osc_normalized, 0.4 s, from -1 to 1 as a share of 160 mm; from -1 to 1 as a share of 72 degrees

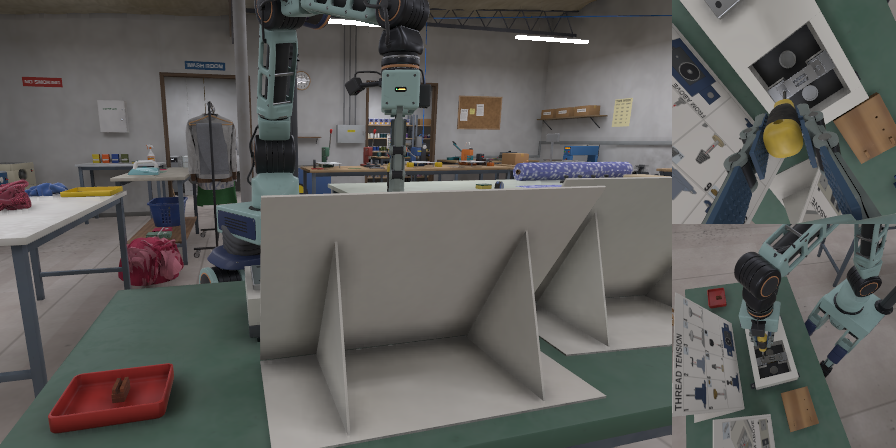R 511 -80 248, 0 0 -100, -65 76 0, 30. Base. Camera 960 -654 318, -71 68 -20, 69 72 0

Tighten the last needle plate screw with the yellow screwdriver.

[0.022, -0.012, 0.002, 0.003, 0.000, 0.670, 0.98, 0.000, 0.000, 0.000]
